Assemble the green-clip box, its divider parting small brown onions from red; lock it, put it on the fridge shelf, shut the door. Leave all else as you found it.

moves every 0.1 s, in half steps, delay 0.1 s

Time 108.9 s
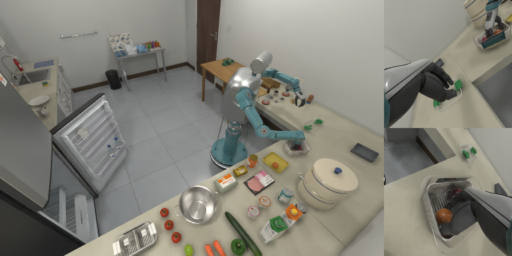C542 R712789496484597483579523557043t515517625i521575626m504575626e632732496 L754745600508599488447514584014t515468625i521439626m504439625e712706694

Rt500495500i500506500m500505500
Rt500496500
Rt500498500
hold
R500498498
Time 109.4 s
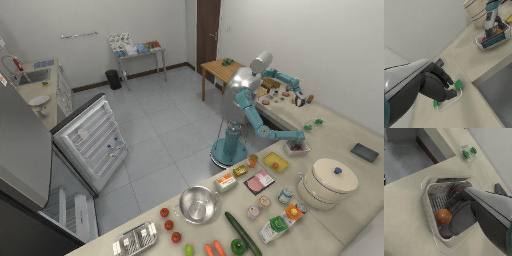C542 R712789496484597483579523557051t515514625i521580626m504580626e632732496 L754745600508599488447514584014t515468625i521439626m504439625e712706694

R500486498
R500470500
R502448502
R502430502
R500414500500502500500
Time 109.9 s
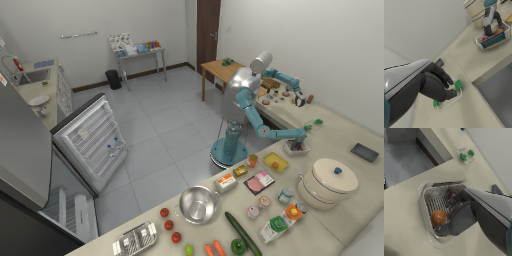C542 R712781496484597483579522557052t515514625i521581626m504580626e632731494 L754745600508599488447514584014t515468625i521439626m504439625e712706694

R490410494500506500500
R464426474502514500500
R438448452502522500500
R422468440502528500500
R418476438502528500500
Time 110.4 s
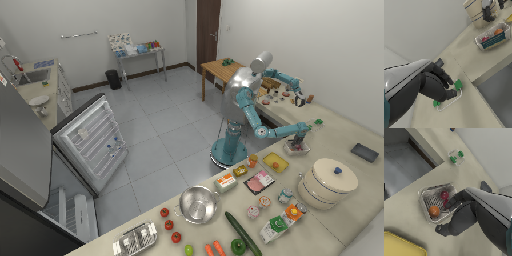C542 R703762489483598485586522547052t515513625i521581626m504580626e625726487 L754745600508599488447514584014t515468625i521439626m504439625e712706694

R418490438502528500500
R418502438502530500500e408486472
R418516438502530500500
R420526438502528500500
R422536440502528500500
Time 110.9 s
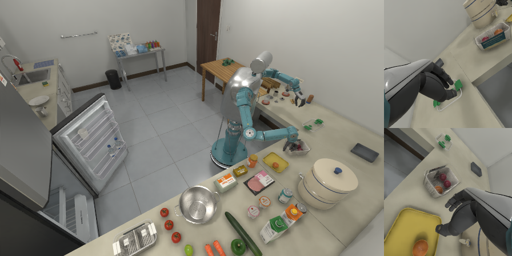C542 R681762473481598492595520523052t515513625i521581626m504580626e601723479 L754745600508599488447514584014t515468625i521439626m504439625e712706694

R426544444502526500500
R438554454500520500500
R456560466500516500500
R476554482
R490538492
